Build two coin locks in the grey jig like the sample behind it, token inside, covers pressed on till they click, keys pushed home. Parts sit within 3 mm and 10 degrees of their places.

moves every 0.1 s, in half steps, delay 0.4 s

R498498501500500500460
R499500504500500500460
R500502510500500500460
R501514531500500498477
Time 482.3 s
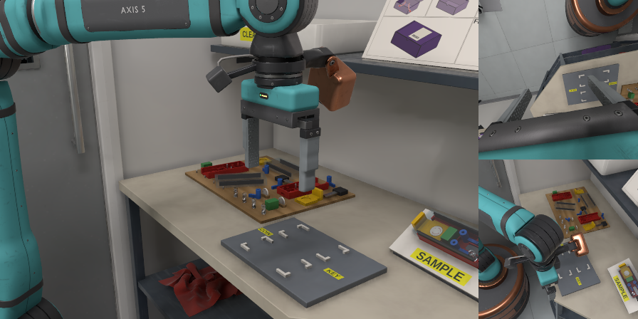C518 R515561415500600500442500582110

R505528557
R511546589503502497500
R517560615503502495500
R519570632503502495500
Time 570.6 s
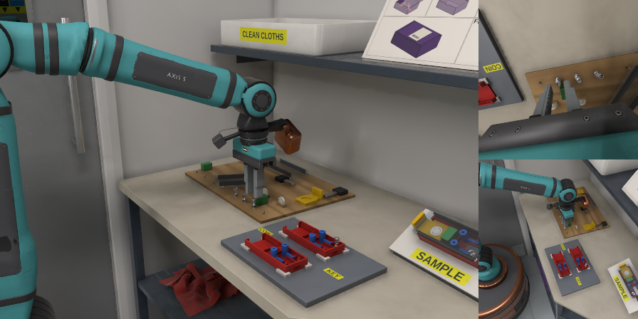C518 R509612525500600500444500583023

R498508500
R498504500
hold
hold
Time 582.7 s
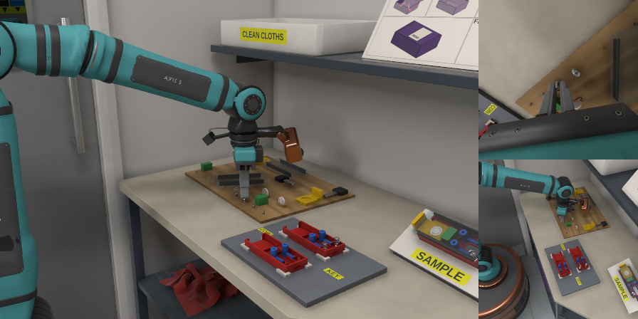C518 R504615534500600500493500600009

R522484429
R531492399
R539494374
R543494360
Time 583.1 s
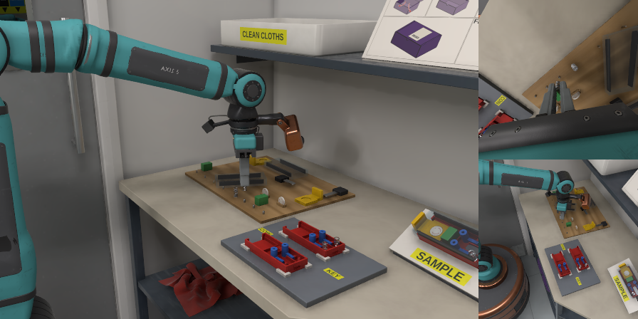C518 R504607531500600500493500600009

R544496354
R545496352
R547496353
R547496353
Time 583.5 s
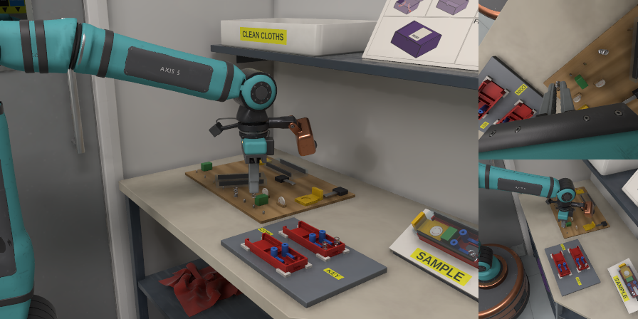C518 R511606510500600500493500600009

R545496352
R544496356
R540498372
R533502393
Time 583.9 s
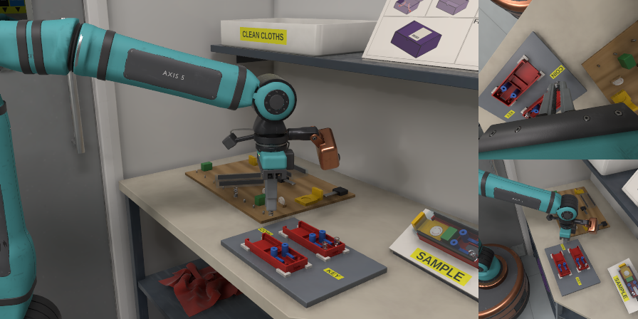C518 R520605484500600501493499600009

R522504427
R511502457
hold
R499498496
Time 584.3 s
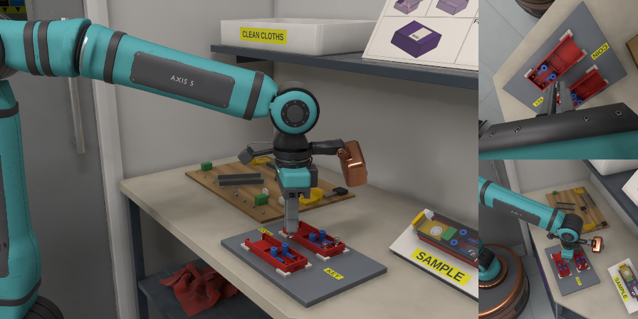C518 R527605460500600501493499600009

hold
hold
hold
hold
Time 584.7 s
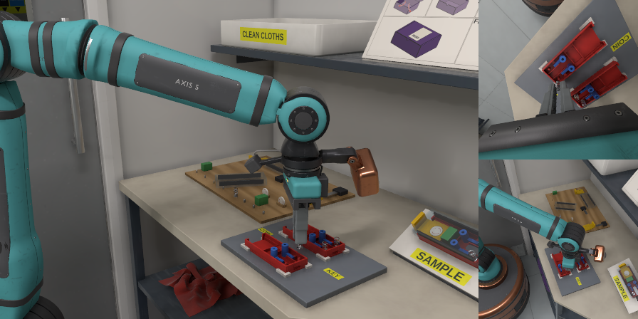C518 R529606455500600500493500600009

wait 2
R497500503
R497504505
R497508505
R497510503
R498510501
R498510500
R498508500
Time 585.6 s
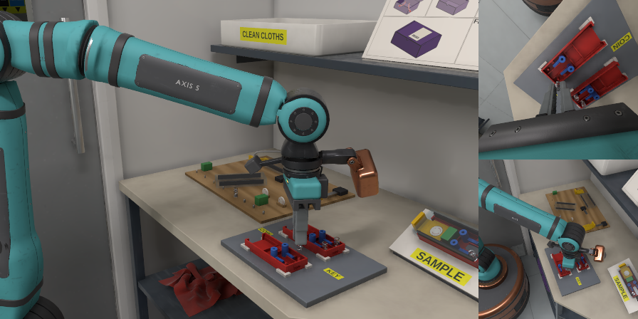C518 R529607455500600500493500600009

R498508500
R498510501
R498510501
R498510501
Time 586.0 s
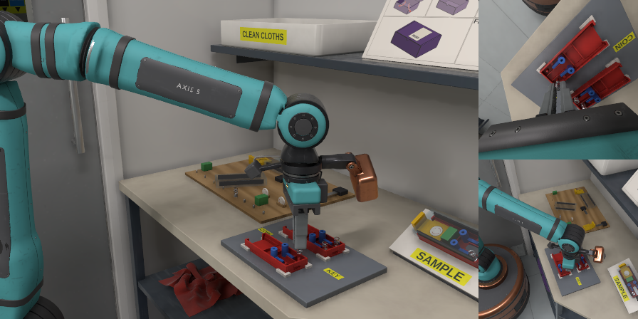C518 R529609455500600500493500600009

R498510500
R498510500
R498510500
R496508501
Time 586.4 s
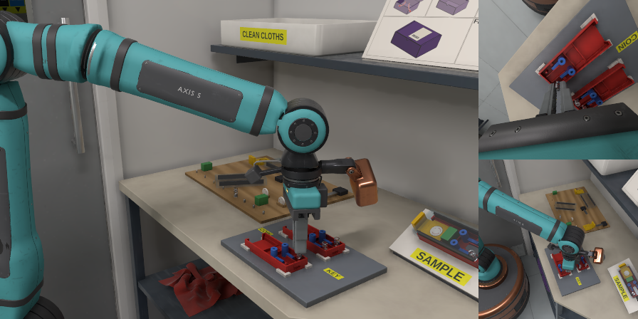C518 R529611456500600500493500600009

hold
hold
R498498500
hold
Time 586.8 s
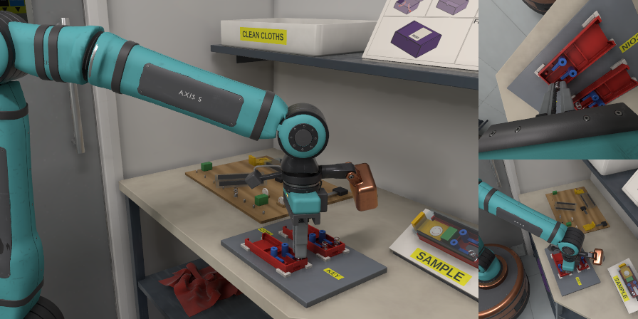C518 R529614455500600500493500600009

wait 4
R498498501500500500506
hold
hold
hold
R498494500
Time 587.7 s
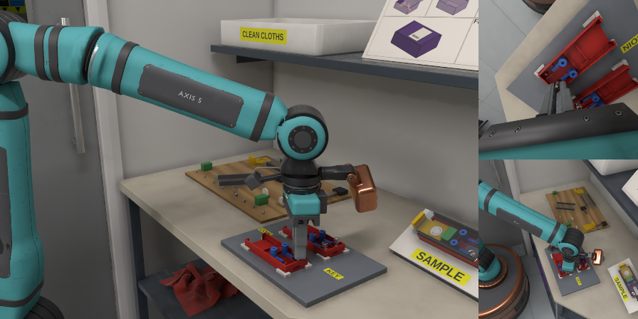C518 R529614455500600500493500600015

R498486500
R498478501
R495470503
R492470515500502500500
R485478535500504500500
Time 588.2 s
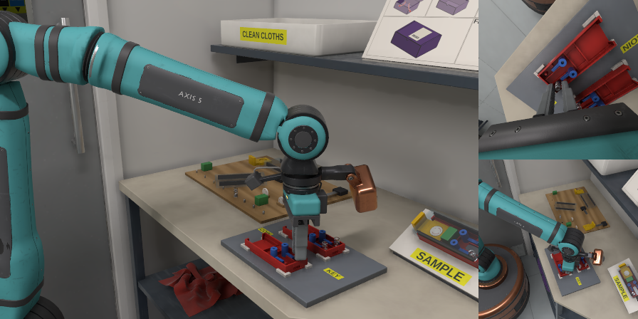C518 R529613455500600500493500600015

R476490562500506500508
R465496590500508498500
R458498613500510498500
R452500626500510500500
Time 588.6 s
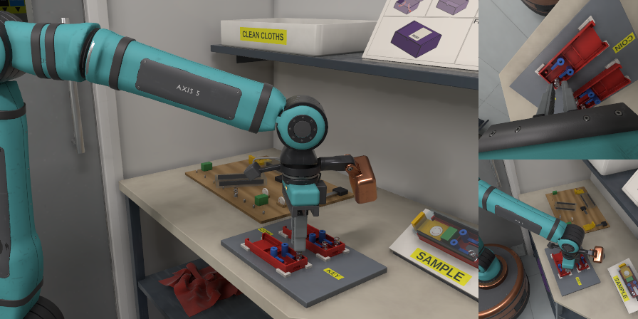C518 R528609458500600500494500600015

R451500630502510500500
R449500632502510500500
R449500632502512500500
R451500634502512500500
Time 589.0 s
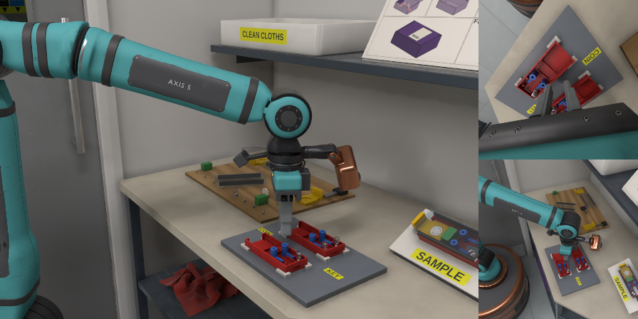C518 R521609477500600499499501600023

R451500632502512500500
R451500632502512500500
R451500632502512500500
R451502632502512500500
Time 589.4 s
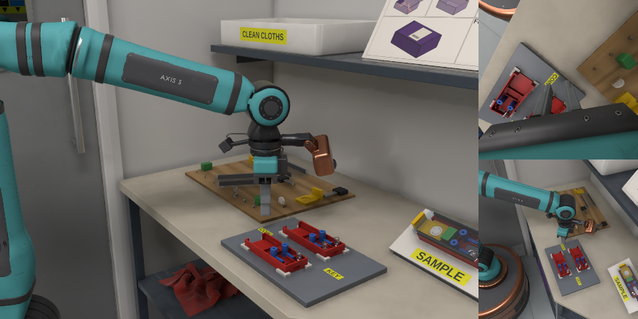C518 R513609501500600499506501600023

R453502624502510500500
R459506609502508500500
R468506587502508500500
R480506557
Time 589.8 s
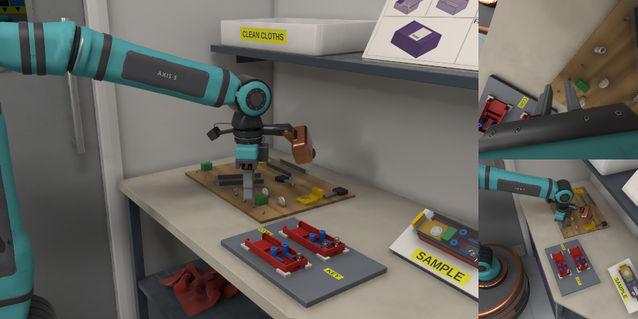C518 R504610525500600499514501599023

R488504530
hold
hold
hold
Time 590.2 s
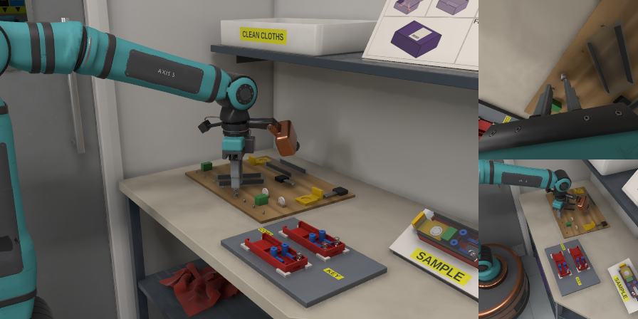C518 R498611541500600500519500598023

hold
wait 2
R500498498
hold
hold
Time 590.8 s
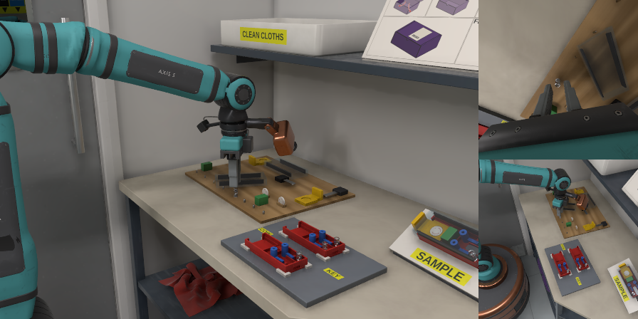C518 R498612543500600500519500598023

hold
R499500498
R499504498
R499510498
R499514498
R498516500
R498512500
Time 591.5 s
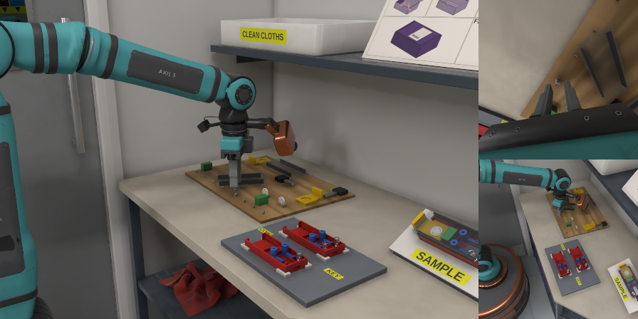C518 R498612543500600500519500598023

R498508500
hold
hold
hold
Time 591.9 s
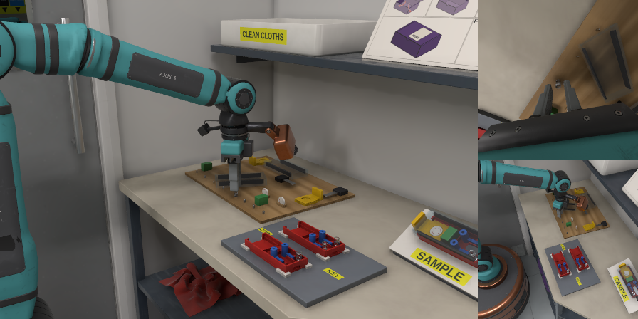C518 R498615542500600500519500598023

R500498500500500500485
hold
hold
hold
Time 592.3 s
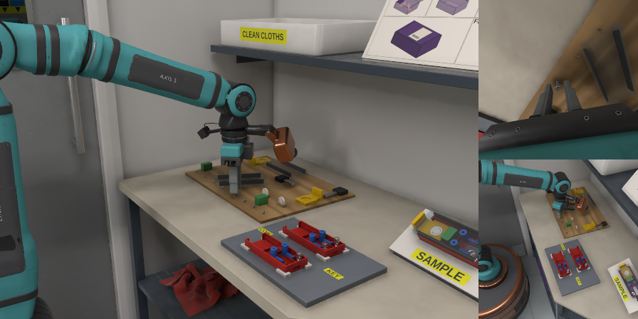C518 R498616542500600500519500598023

hold
R499498498500500500497
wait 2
R498498500
hold
R498494500
R498486500
R498470500
R499452498
R500448490
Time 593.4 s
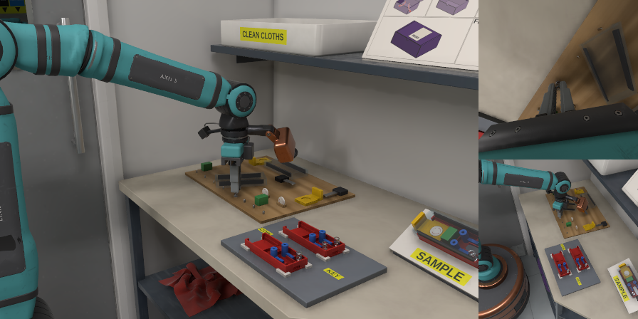C518 R498616542500600500519500598009

R504458474
R513474448
R521488415
R528494385
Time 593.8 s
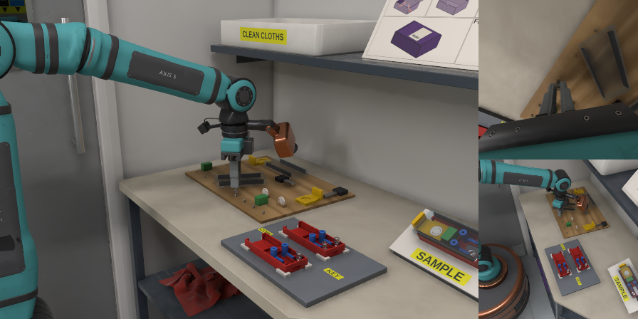C518 R498610542500600500519500598009

R533496366
R537496357
R538496353
R536496352
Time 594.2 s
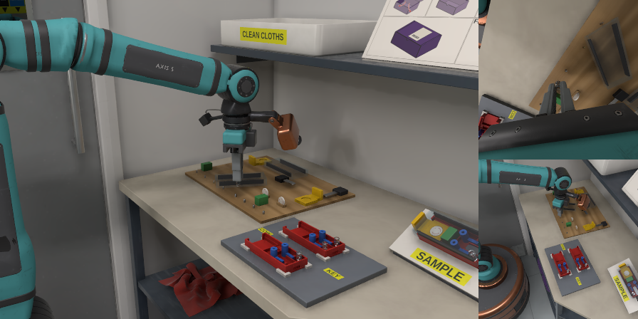C518 R501606532499600500519500598009

R536496352
R536496352
R538496353
R538496353
